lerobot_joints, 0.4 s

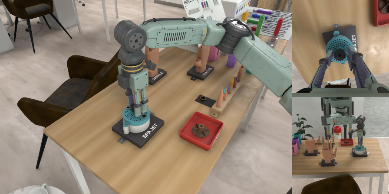R joints 43 102 -79 96 104 -100 -10, 735 57 106, 0 0 -100, -91 41 0, 42. Torso joints 599. Base. Camera 462 513 579, 35 -69 -64, -90 -44 -3
{"j1.pos": 42.9, "j2.pos": 102.5, "j3.pos": -78.6, "j4.pos": 95.8, "j5.pos": 103.6, "j6.pos": -100.0, "j7.pos": -10.3, "grip.pos": 35, "t1.pos": 599.1, "forward.pos": 0.0, "left.pos": 0.0, "turn_left.pos": 0.0}

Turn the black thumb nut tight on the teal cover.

{"j1.pos": 42.9, "j2.pos": 101.6, "j3.pos": -78.2, "j4.pos": 96.0, "j5.pos": 102.9, "j6.pos": -100.3, "j7.pos": -61.5, "grip.pos": 35, "t1.pos": 600.5, "forward.pos": 0.0, "left.pos": 0.0, "turn_left.pos": 0.0}
